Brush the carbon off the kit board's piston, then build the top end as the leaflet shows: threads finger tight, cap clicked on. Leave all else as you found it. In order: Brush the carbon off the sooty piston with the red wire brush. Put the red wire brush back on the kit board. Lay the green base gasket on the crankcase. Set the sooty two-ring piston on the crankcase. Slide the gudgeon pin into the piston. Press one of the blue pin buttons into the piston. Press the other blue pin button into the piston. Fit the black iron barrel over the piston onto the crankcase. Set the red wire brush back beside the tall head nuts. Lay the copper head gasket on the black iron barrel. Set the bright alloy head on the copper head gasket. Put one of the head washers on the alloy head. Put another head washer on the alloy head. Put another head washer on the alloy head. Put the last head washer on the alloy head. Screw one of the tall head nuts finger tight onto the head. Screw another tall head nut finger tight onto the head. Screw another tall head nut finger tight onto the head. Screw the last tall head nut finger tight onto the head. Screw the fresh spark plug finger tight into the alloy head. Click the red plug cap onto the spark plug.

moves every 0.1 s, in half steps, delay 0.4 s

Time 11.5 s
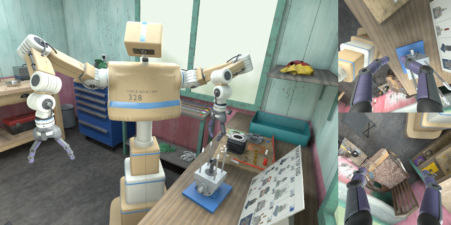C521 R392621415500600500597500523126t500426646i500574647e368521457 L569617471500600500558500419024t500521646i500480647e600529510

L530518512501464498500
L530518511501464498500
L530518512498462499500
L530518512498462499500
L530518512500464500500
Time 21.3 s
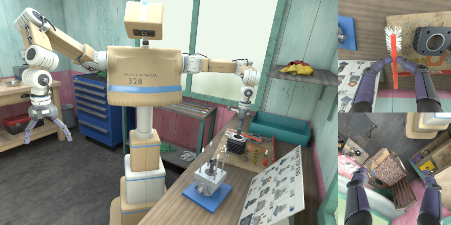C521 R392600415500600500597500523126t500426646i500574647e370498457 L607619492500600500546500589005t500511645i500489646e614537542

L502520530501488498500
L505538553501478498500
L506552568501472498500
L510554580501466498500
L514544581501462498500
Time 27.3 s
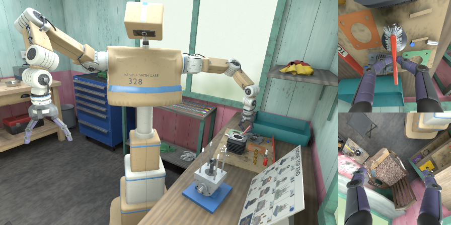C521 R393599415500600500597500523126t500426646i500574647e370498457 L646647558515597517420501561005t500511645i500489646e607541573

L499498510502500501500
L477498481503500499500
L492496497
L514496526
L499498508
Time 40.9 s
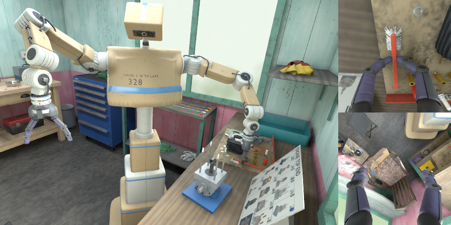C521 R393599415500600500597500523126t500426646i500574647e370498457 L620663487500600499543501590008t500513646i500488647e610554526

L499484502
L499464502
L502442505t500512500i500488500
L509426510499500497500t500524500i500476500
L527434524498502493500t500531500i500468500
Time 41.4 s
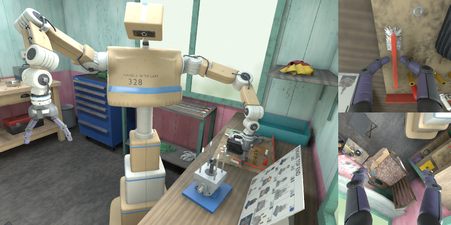C521 R393599415500600500597500523126t500426646i500574647e370498457 L620663488500600499543501590022t500520646i500481647e610554526

L556462547496502486500
L574480562493504483500
L575488571494504481500
L568488577498504482500
L560488583501504485500
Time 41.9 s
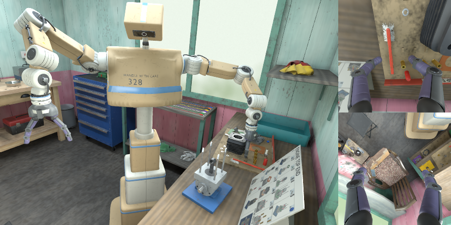C521 R393599415500600500597500523126t500426646i500574647e370498457 L625648491504600498544500590071t500545646i500457647e613546534

L554486589503502486500
L547486591505502487500
L540488592507502492500
L531486598508502496500
L522486601510502501500
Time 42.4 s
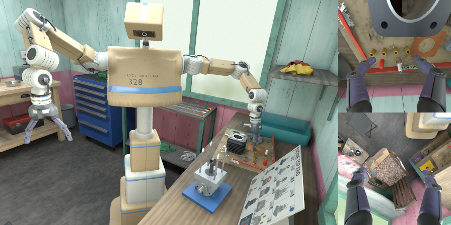C521 R393599415500600500597500523126t500426646i500574647e370498457 L644645512519598495546496588088t500552646i500448647e613542552

L512488604511502504500e488488540
L504490603510504508500e487488536
L494494602508504513500e489490532
L487496604507502517500
L478498600504502518500
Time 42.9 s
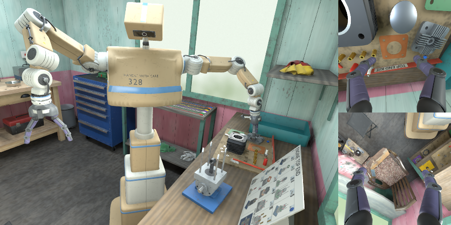C521 R393599415500600500597500523126t500426646i500574647e370498457 L654642538523597502548487587088t500552646i500448647e610537565

L469502599503502522500
L462510595500504523500
L463526582499504521500
L469546563498502516500
L489542545e516530465
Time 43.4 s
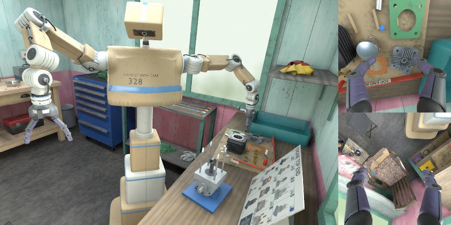C521 R393599415500600500597500523126t500426646i500574647e370498457 L650642566509599507552490585088t500552646i500448647e606534573

L498524525499502504500e522514448
L486516516499502504500e520512448
L479516512498500506500e512526460
L484512509
L490506505497500501500
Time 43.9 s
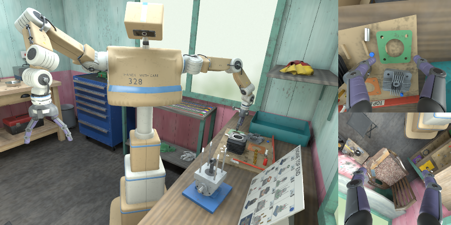C521 R393599415500600500597500523126t500426646i500574647e370498457 L644651583494600506555498583088t500552646i500448647e608538570

L495498502
hold
hold
hold
hold
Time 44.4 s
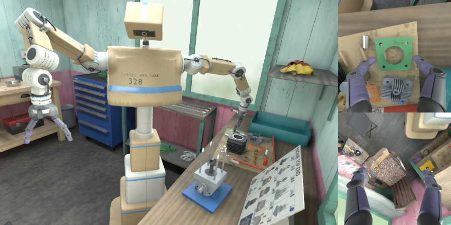C521 R393599415500600500597500523126t500426646i500574647e370498457 L641655586491599505556501583088t500552646i500448647e611543561

L498516499503498499500
L497534497
L496534499
L496526501500500500500
L495514502
hold
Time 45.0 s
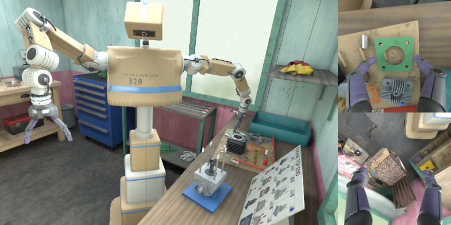C521 R393599415500600500597500523126t500426646i500574647e370498457 L641656585491599506555500583088t500552646i500448647e611545560

hold
Lt500492500i500507500
Li500501500
Lt500493500
Lt500497500
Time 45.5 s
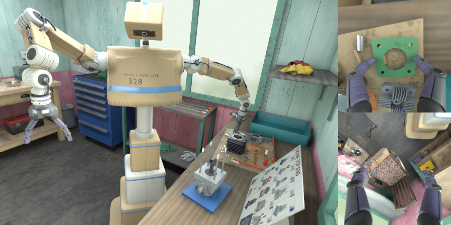C521 R393599415500600500597500523126t500426646i500574647e370498457 L641662585491599507555499583088t500552646i500447646e610554558

Lt500499500
hold
Li500507501
Lt500493500i500517500
Lt500486499i500526498
Lt500484499i500526498
L497498501
L500492500
L499484502
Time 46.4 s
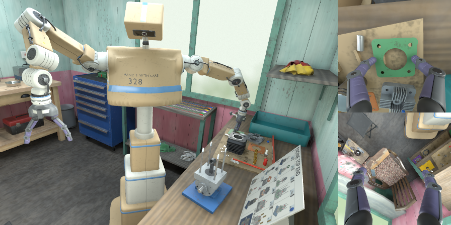C521 R393599415500600500597500523126t500426646i500574647e370498457 L641662585491599506555500583080t500547646i500450647e610554558

L499476502
L497476501
L496484501
hold
hold
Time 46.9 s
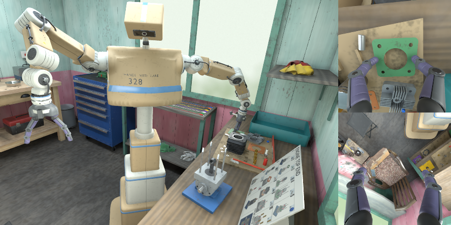C521 R393599415500600500597500523126t500426646i500574647e370498457 L641661585491599506555500583077t500548646i500453647e610552558

hold
L499474502
Re500500500 L494450498500502500500e496430535
L474434483497512501500
L464426468497526501500
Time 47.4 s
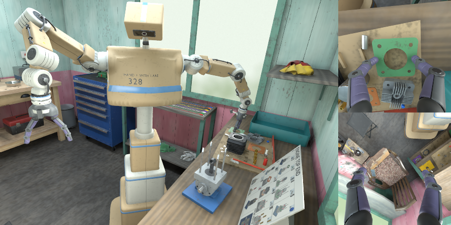C521 R393599415500600500597500523126t500426646i500574647e370498457 L640658585491599506555500583077t500548646i500453647e611547559

L456432455497534501500
L453446452497536501500
L452460449495538502500
L451472451495538502500
L451480451496536501500
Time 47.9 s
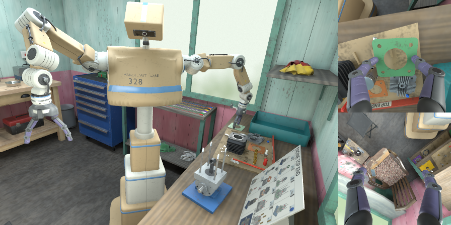C521 R393599415500600500597500523126t500426646i500574647e370498457 L638647582492599506560500580077t500548646i500453647e609529567

L451488451496536501500
L453492452496536501500
L454494450496536501500
L453494447496536501500
L452496449496538501500
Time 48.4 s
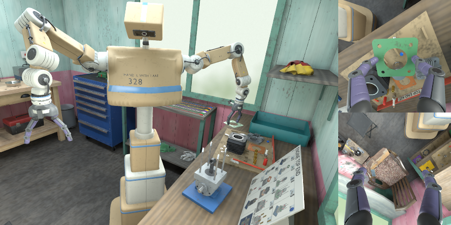C521 R393599415500600500597500523126t500426646i500574647e371498457 L624635567494600505586503551077t500548646i500453647e605514569

L452496449496538501500
L453494447496536501500
L455494448496536501500
L457496449496536501500
L457496447497538501500
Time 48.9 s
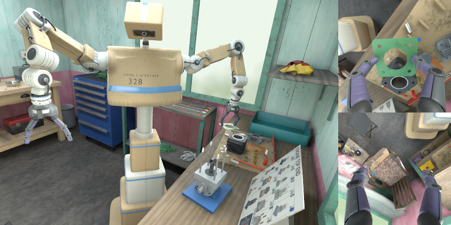C521 R393599415500600500597500523126t500426646i500574647e370498457 L612634553495600504598504518077t500548646i500453647e605512567

L459496447498538499500
L461496448496536499500
L460496446496536499500
L460498446498536499500
L459498447498536499500
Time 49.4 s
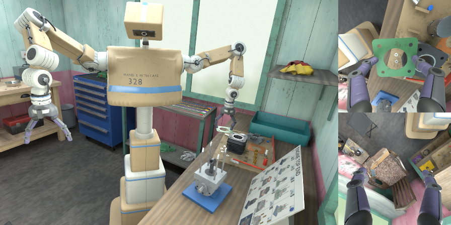C521 R393599415500600500597500523126t500426646i500574647e370498457 L600634538496600503598504482077t500548646i500453647e607516564

L460498444498538499500
L462496444498538499500
L465492443499536497500
L466488446499534497500
L474482455499530497500e501544443
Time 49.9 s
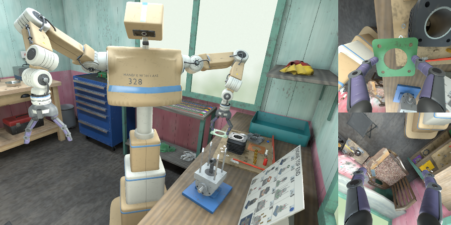C521 R393599415500600500597500523126t500426646i500574647e370498457 L590634523498600501586503450077t500548646i500453647e611528558

L481478470499522497500e502498446
L486474474499518497500e503480450
L487472472501518498500e503478450
L484462462501522498500e499466436
L477448450499530497500e496452427
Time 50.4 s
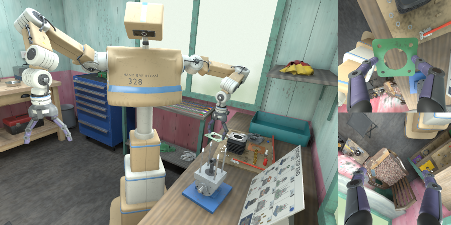C521 R393599415500600500597500523126t500426646i500574647e370498457 L581632507499600500565501424077t500548646i500453647e613548545

Re505500498 L475440445499534497500e489444424
L473436439499536497500e480438423
L471434439499538497500e473434427
L471436439501538498500e466424433
L471442439501538498500e465424443
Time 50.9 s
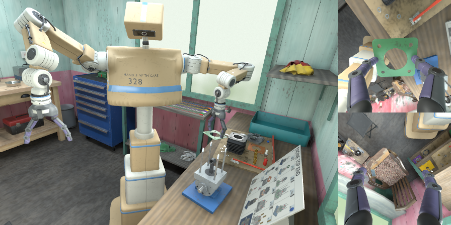C521 R393599415500600500597500523126t500426646i500574647e370498457 L576623497501600500548499412077t500548646i500453647e613539530

L471448439499538497500e462430451
L473462439499536497500e459440454
L475476438499536497500e453450452
L476486436499538497500e451466451
L478492437501538498500e456486451
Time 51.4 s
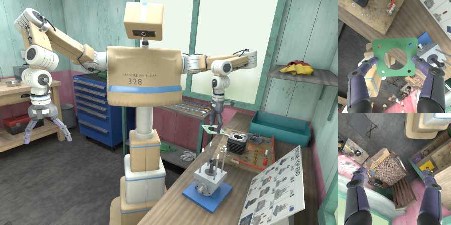C521 R392599415500600500597500523126t500426646i500574647e370497457 L569606480503600499514499401077t500548646i500453647e605520512

L478496437501536498500e459492454
L478498437499536497500
L478498437499538497500
L478496437499538497500
L480496442499536497500
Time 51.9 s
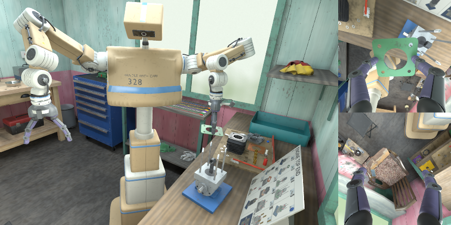C521 R392599415500600500597500523126t500426646i500574647e370498457 L562601463505600498479499402077t500548646i500453647e593509499

L483498447499532497500
L487504459499524497500
L492510476499516497500
L498510489
L501506498498502499500
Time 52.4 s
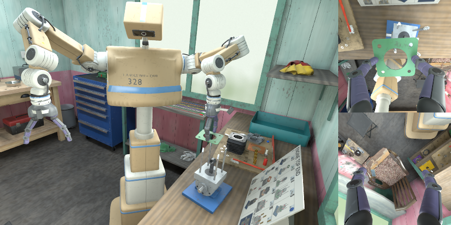C521 R392599415500600500597500523126t500426646i500574647e370497457 L556600445506600497447501415077t500548646i500453647e580508487

hold
hold
hold
hold
hold
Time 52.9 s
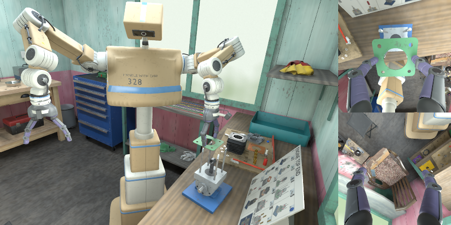C521 R392599415500600500597500523126t500426646i500574647e370497457 L554603437508600496436502423077t500548646i500453647e574510482

L502498505
hold
L503498503
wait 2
L517500489499502502500
L531504477
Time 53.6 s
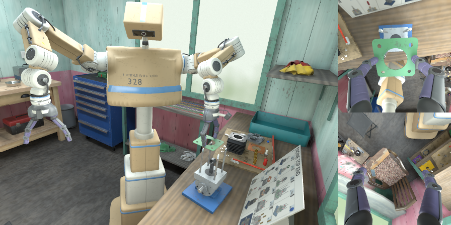C521 R392599415500600500597500523126t500426646i500574647e370497457 L554603438508600496436502423077t500548646i500453647e575510483

L531512477
L523516483
L513510492
hold
hold
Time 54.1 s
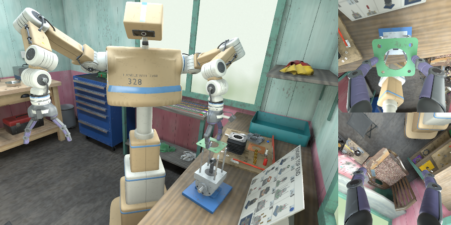C521 R392599415500600500597500523126t500426646i500574647e370497457 L557604435507600496435501424077t500548646i500453647e575511482

hold
L501506504
L501516504498498499500
L501524503
L501528503500500500500
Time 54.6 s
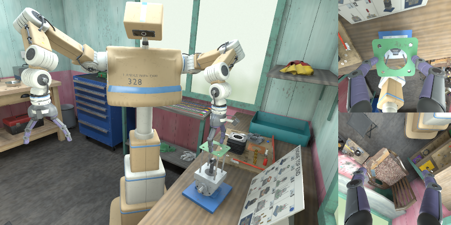C521 R392599415500600500597500523126t500426646i500574647e370497457 L560606432507600496435501424077t500548646i500453647e575513481

L501540503
L501554504
L501558504e500554487
L501558504e503556491
L501558503
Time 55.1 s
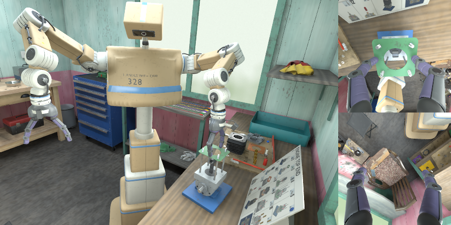C521 R392599415500600500597500523126t500426646i500574647e370497457 L560612432507600495435501424077t500548646i500453647e575516480

L501556503
L501552504
L501542504
L501530503
L501522504
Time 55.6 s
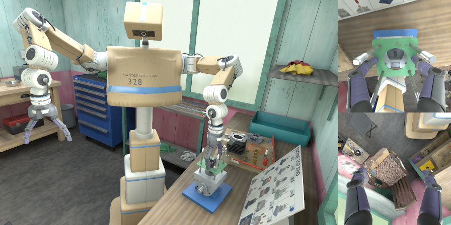C521 R392599415500600500597500523126t500426646i500574647e370497457 L560629432507600496435501424077t500548646i500453647e575529477

L501510503
hold
hold
hold
Lt500486499i500520498
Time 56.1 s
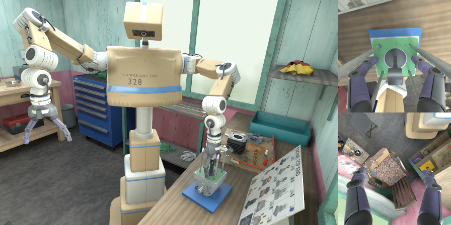C521 R392599415500600500597500523126t500426646i500574647e370497457 L560639432507600495436501424077t500547646i500453647e573537476

Lt500494500i500510500
Lt500503500i500498500
Lt500506500i500494500
Lt500507500i500493500
Lt500507500i500492500
Lt500505500i500492500
Li500493500
Li500498500
